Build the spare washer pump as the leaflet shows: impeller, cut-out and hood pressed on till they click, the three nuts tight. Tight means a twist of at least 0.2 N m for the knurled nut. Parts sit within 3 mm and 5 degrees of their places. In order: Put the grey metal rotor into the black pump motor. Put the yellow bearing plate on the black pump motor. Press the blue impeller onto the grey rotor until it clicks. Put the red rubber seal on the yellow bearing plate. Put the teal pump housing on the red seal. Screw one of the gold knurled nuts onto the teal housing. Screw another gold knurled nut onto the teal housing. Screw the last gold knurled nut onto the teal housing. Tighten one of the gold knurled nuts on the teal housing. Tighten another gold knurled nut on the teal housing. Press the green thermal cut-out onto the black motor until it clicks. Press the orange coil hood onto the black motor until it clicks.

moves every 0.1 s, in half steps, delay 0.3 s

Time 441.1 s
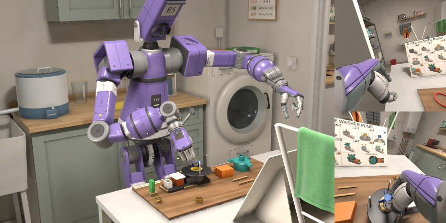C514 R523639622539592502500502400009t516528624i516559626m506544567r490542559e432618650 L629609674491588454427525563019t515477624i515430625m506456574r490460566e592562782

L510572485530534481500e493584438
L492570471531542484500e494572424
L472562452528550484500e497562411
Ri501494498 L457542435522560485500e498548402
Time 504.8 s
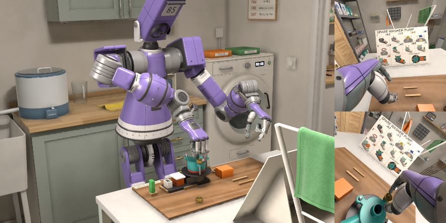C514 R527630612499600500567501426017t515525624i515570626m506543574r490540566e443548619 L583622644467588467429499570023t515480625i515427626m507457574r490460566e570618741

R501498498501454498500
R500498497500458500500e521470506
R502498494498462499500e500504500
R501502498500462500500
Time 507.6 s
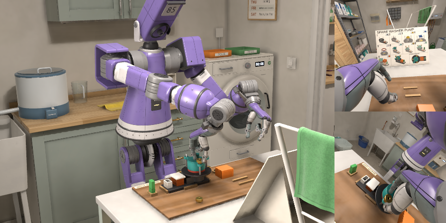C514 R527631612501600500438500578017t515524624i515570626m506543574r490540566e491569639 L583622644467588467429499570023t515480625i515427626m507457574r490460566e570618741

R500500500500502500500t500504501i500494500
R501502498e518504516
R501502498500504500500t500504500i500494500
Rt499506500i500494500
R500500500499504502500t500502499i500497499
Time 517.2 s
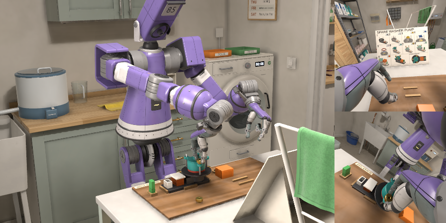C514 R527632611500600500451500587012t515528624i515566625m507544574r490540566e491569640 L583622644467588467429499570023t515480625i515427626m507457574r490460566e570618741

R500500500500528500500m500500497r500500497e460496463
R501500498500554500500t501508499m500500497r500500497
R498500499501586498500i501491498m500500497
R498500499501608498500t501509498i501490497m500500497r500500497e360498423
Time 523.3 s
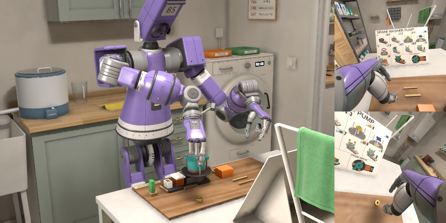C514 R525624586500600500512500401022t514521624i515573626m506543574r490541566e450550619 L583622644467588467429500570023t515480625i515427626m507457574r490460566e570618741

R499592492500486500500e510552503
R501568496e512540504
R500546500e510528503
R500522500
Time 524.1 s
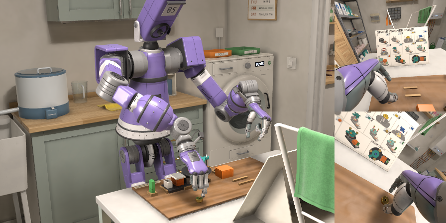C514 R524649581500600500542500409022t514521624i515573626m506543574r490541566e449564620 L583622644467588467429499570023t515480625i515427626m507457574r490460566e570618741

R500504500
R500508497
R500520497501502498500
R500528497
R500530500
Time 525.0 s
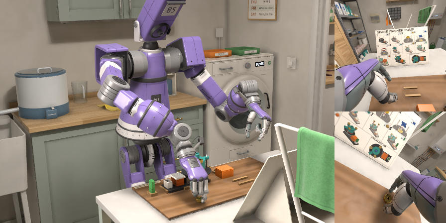C514 R524654580500600500541500409022t514521624i515573626m506543574r490541566e451568620 L583622644467588467429499570023t515480625i515427626m507457574r490460566e570618741

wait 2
Rt501504501i500495500
hold
Rt500504500i499494500
Rt500506500i500494500
Rt500506500i500494500
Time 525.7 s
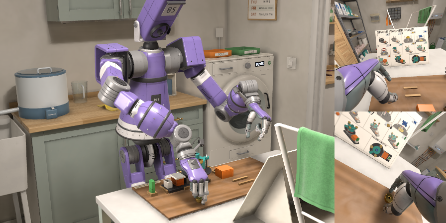C514 R524655580500600500541500409021t515522624i515572626m506543574r490541566e451569620 L583622644467588467429499570023t515480625i515427626m507457574r490460566e570618741

Ri500494500
Rt500502499i500497499
Rt501506498i501493498m500500499r500500499
Rt501511496i502489496m500500497r500500497
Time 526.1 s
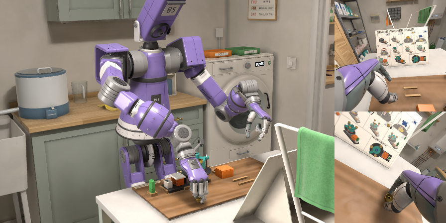C514 R524655580500600500541500409012t515527625i515566626m506543574r490541566e451569620 L583622644467588467429499570023t515480625i515427626m507457574r490460566e570618741

Rt501512497i502488497
R500492500t501512497m500500497r500500497
R500480500m500500497r500500497
R500456500m500500497
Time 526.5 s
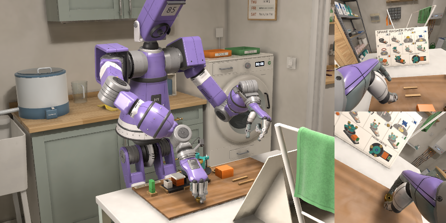C514 R524656580500600500541500409011t515528624i515564625m506544573r490541565e451569620 L583622644467588467429499570023t515480625i515427626m507457574r490460566e570618741

R500432503t500512497i501488496m500500497r500500497e483454492
R498412509500494500500e475440493
R496408518500488500500m500500497r500501497e468438495
R494408531500480500500
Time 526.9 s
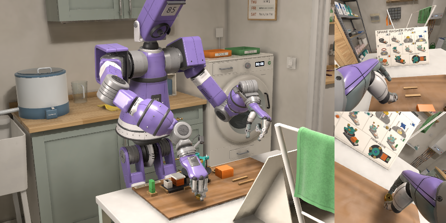C514 R524652581501600500541500409010t515529624i516564626m506544569r490541561e450566620 L583622644467588467429499570023t515480625i515427626m507457574r490460566e570618741

R493412545502472501500
R492424552502466501500m500500497r500501498
R491442557502462501500
R490466561502460501500e461472505
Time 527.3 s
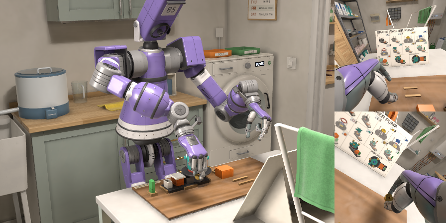C514 R524635583501600499546499411010t515529624i515563625m506544567r490541558e443554619 L583622644467588467429500570023t515480625i515427626m507457574r490460566e570618741

R491486559502460501500m500501499r500501500e466482504
R490498558502462501500e471490505
R490502558501462498500e472494503
R491498559501462498500
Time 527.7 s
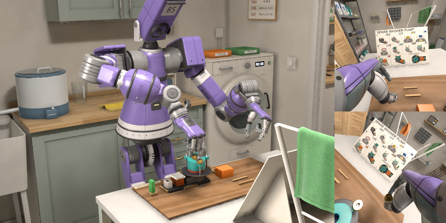C514 R522621595500600500568500427010t515529624i515564625m507544563r490542556e434547619 L583622644466588467429499570023t515480625i515427626m507457574r490460566e570618741

R489502560502462501500
R491498559500460500500
R490500558500462500500
R490506558502462501500
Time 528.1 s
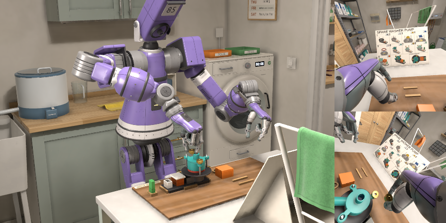C514 R520620606501600500584499445011t515529624i515564625m507545563r490543556e428545620 L583622644467588467429499570023t515480625i515427626m507457574r490460566e570618741

R490510558502462501500
R491520557502464501500
R492528549501468498500e506504499
R493532538501474498500
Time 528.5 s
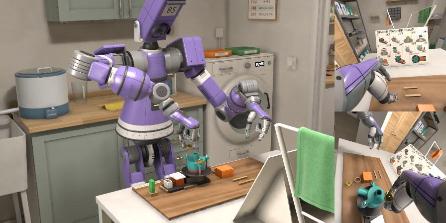C514 R518621619500600500596500473011t515529624i515564625m507545563r490543556e425544621 L583622644467588467429500570023t515480625i515427626m507457574r490460566e570618741

R496524525500482500500
R498514516502492501500
R499504507502496501500
hold
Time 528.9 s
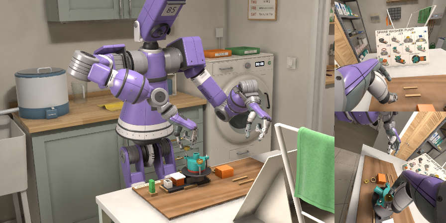C514 R516626629501600500600499496011t515529624i515564625m507545563r490543556e425545621 L583622644467588467429500570023t515480625i515427626m507457574r490460566e570618741

hold
hold
hold
hold
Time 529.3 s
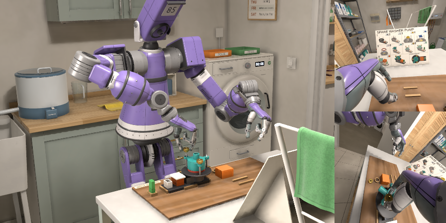C514 R516627631500600501600500500011t515529624i515564625m507545563r490543556e426545620 L583622644467588467429499570023t515480625i515427626m507457574r490460566e570618741

hold
R500504500
R500506500498500499500
R500508500
R500510500
R501514498
R500514500
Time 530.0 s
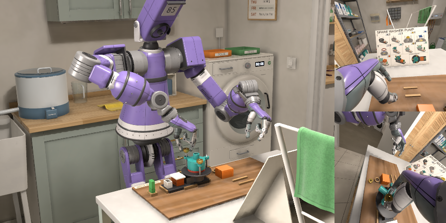C514 R516628631500600500600500500011t515529624i515564625m507545563r490543556e426546620 L583622644467588467429499570023t515480625i515427626m507457574r490460566e570618741

R500510500
R500508500
hold
hold
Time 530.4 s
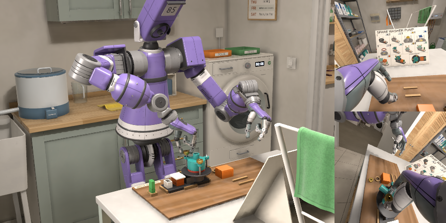C514 R516631631500600500600500500011t515529624i515564625m507545563r490543556e426548620 L583622644467588467429499570023t515480625i515427626m507457574r490460566e570618741

hold
R500502500499528502500
R500502500499556502500
R498502499500584500500
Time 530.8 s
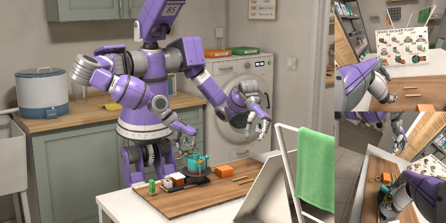C514 R516631631500600500600500500011t515528624i515563625m507545563r490543556e426548620 L583622644467588467429500570023t515480625i515427626m507457574r490460566e570618741

R498502499498602499500e524558496
R500502497498612499500
R501502498498614499500e582542496
R501502498498612499500
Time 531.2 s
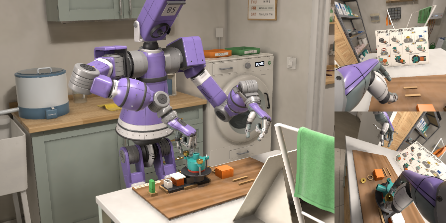C514 R516632631499600500591501459010t514529624i515564625m507545563r490543556e425556620 L583622644467588467429499570023t515480625i515427626m507457574r490460566e570618741

R500502500498612499500e603538505
R498502499500614500500e604536511
R500502500500612503500e604504513
R499502502500612503500e603470518
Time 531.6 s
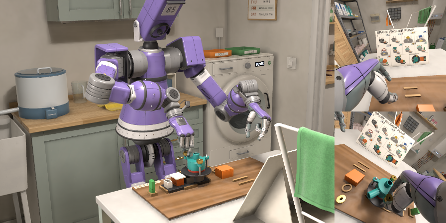C514 R516632631501600500536500407011t514528624i515564625m507545563r490543556e439565619 L583622644467588467429500570023t515480625i515427626m507457574r490460566e570618741

R499502502500610503500e595448519
R499502502500596503500e575450518
R499500502499578502500e556458516
R500500500499542502500
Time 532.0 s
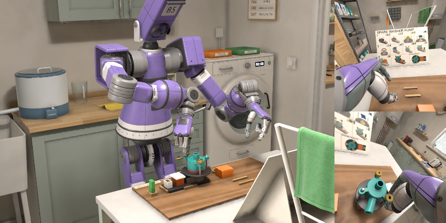C514 R516632631501600500468501405011t514529624i515564625m507545563r490543556e459566622 L583622644467588467429500570023t515480625i515427626m507457574r490460566e570618741

Rt503512497
R500500500502502501500
hold
R500502500500500500500
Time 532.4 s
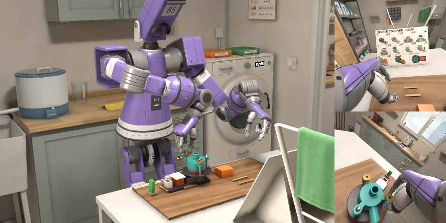C514 R516632631500600499424500435010t514529624i515564625m507545563r490543556e470559625 L583622644467588467429499570023t515480625i515427626m507457574r490460566e570618741

hold
Rt501509498i501491498
Rt500503499i500497499
R500502500500498500500t500499500i500501500
R500502500500496500500t500499500i500501500
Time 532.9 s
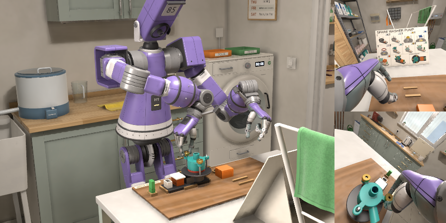C514 R515632631500600500424500435011t515529624i515564625m507545563r490543556e470559625 L583622644467588467429500570023t515480625i515427626m507457574r490460566e570618741

R500500500500494500500t500498500i500502500e500488500
R500494500500486500500t500497500i500502500e502472501
R500488500500470500500t500496500i500503500e500458500
R500492500500440500500t500498500i500503500m500499502r500499502e485456496
R500496500500412500500m500499506r500499505e466466488
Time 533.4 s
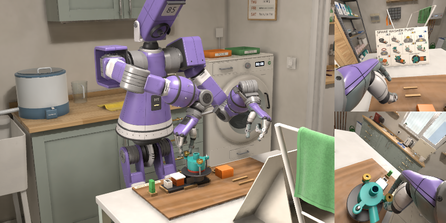C514 R515632631500600500426500433014t515526624i515566625m507545563r490543556e470558625 L583622644467588467429499570023t515480625i515427626m507457574r490460566e570618741

R500498500500396500500m500498507r500499505
R500500500500386500500m500499507r500499505
R501500498500384500500m500500505r500499505
R500500500500382500500m500501504r500499504
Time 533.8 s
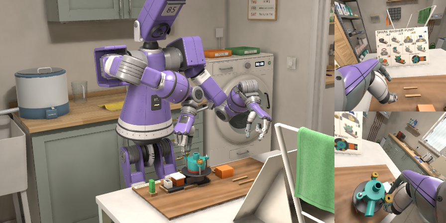C514 R516630631500600500465500406018t515524624i515569625m507543567r490542559e467550624 L583622644467588467429500570023t515480625i515427626m507457574r490460566e570618741

R499500502500382500500r500499503e386492486
R499498502501384498500e375510493
R498500499501382498500e389506502
R500500497501388498500
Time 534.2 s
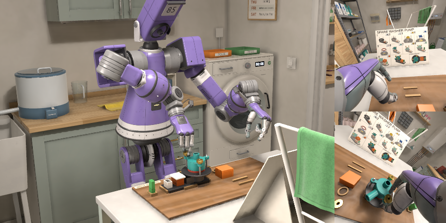C514 R516630631500600499545500411018t515524624i515570625m507543573r490541565e451545620 L583622644466588467429499570023t515480625i515427626m507457574r490460566e570618741

R502500497501418498500
R502496497501456498500
R501498498501476498500
R501500498501480498500
